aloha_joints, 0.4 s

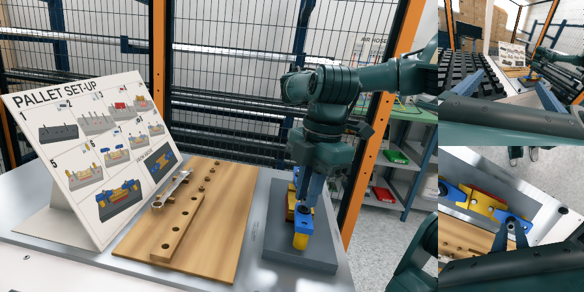R joints 59 57 -61 123 -103 101 -119, 377 -234 110, 0 -1 -100, 2 100 -1, 16. L joints 18 35 22 103 -66 89 -47, 438 278 287, 31 -95 -7, -95 -31 3, 110. Torso joints 475. Base. Camera 751 78 376, -46 -81 -37, -88 46 8
[0.311, 0.604, 0.387, 1.803, -1.147, 1.550, -0.825, 1.00, 1.036, 0.991, -1.064, 2.138, -1.796, 1.768, -2.071, 0.15, 0.475, 0.000, 0.000, 0.000]

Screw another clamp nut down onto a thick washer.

[0.313, 0.604, 0.385, 1.801, -1.148, 1.550, -0.825, 1.00, 1.017, 0.994, -1.075, 2.134, -1.817, 1.746, -2.078, 0.08, 0.475, 0.000, 0.000, 0.000]
